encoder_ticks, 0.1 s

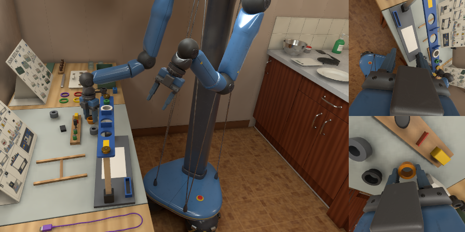R joints 33 8 75 0 -83 -35, 409 -433 29, -1 0 -100, 3 -100 0, 46. L joints -17 13 122 9 -107 36, 516 43 337, 38 -28 -88, 17 -92 37, 57. Torso joints 820. Base. Camera 1264 504 813, -76 -39 -52, -50 86 8
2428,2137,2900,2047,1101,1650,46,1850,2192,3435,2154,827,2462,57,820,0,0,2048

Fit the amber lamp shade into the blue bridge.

2426,2130,2940,2047,1069,1652,37,1850,2191,3435,2154,827,2461,57,820,0,0,2048
